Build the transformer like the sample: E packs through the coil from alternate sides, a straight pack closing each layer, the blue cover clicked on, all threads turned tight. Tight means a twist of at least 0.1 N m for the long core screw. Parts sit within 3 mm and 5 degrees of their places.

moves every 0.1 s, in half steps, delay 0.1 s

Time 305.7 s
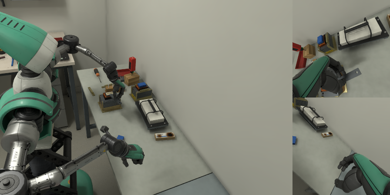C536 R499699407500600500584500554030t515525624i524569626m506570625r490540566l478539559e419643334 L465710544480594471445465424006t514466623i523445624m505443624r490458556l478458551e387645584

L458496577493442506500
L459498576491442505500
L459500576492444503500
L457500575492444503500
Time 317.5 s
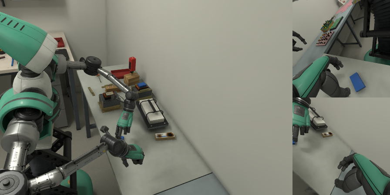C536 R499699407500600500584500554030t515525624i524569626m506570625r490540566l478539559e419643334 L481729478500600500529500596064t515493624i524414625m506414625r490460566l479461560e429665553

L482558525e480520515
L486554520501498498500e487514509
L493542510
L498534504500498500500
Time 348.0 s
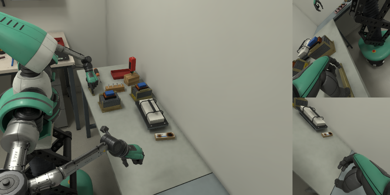C536 R499699407500600500584500554030t515525624i524569626m506570625r490540566l478539559e419643334 L412743601500600500450500587042t515492624i515415625m506456565r490460558l478460553e350646582

L514440484500486500500
L528424469500474500500m500499499r500499499l500499499e447488480
L544418452500460500500e445490477
L554422444500450500500
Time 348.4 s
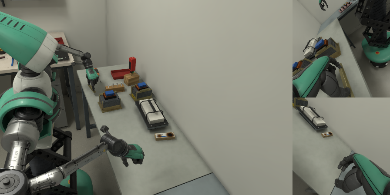C536 R499699407500600500584500554030t515525624i524569626m506570625r490540566l478539559e419643334 L416730596500600500438500579042t515492624i515415625m506455563r490459557l478459551e340644578

L559424439500446500500t500484499r499498499
L556428435500444500500
L559434434498442499500
L559446434498442499500
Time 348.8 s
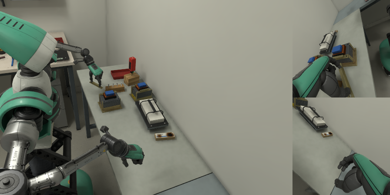C536 R499699407500600500584500554030t515525624i524569626m506570625r490540566l478539559e419642334 L429715583500600501413499548042t515492624i515415625m506455563r490457556l478458551e333639574

L557470438500446500500
L555492442500448500500
L554502444498450499500
L554502444498448499500
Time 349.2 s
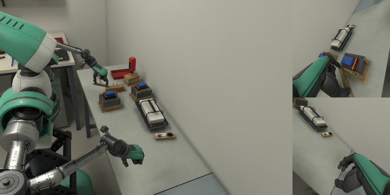C536 R499699407500600500584500554030t515525624i524569626m506570625r490540566l478539559e419642334 L441710570499600501401499512042t515492624i515415625m506455563r490457556l478458551e338637577

L554502444498448499500
L559504439501442498500
L562506436501440498500
L548520454501456498500
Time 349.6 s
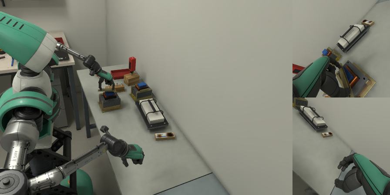C536 R499699407500600500584500554030t515525624i524569626m506570625r490540566l478539559e419642334 L453711557499600500404499473042t515492624i515415625m506455563r490457556l478458551e356644584

L525536479501478498500
L507530494501492498500
L499512497
hold
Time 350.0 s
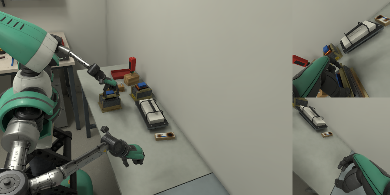C536 R499699407500600500584500554030t515525624i524569626m506570625r490540566l478539559e419642334 L458716552500600500409500458042t515492624i515415625m506455563r490457556l478458551e363648585

hold
L504508495
L509518491
L506524492
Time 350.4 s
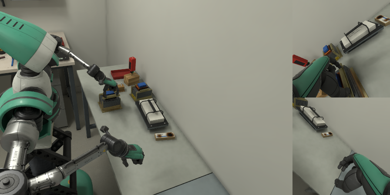C536 R499699407500600500584500554030t515525624i524569626m506570625r490540566l478539559e419642334 L458718551500600500409500458042t515492624i515415625m506455563r490457556l478458551e365649585

L501522498
L497518505
L496512509
L494508508
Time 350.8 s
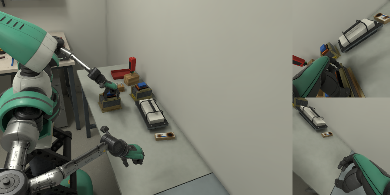C536 R499699407500600500584500554030t515525624i524569626m506570625r490540566l478539559e419642334 L459722551500600500409500458042t515492624i515415625m506455563r490457556l478458551e366650585

L497506507
L498504504
hold
hold
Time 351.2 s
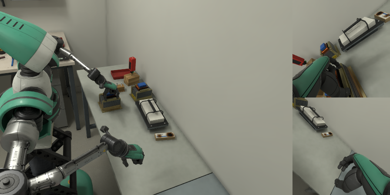C536 R499699407500600500584500554030t515525624i524569626m506570625r490540566l478539559e419642334 L458723552500600500409500458045t515494624i515412625m506455563r490457556l478458551e365650585

L499502502t501492500i501508500
Lt501500500i500501500
Lt500501500i500499500
Lt500501500i500498500
Lt500502500i500498500
Lt500503500i500497500
Lt500504500i500496500
Lt499504500i500496500
Lt499504500i500497500
Li500499500
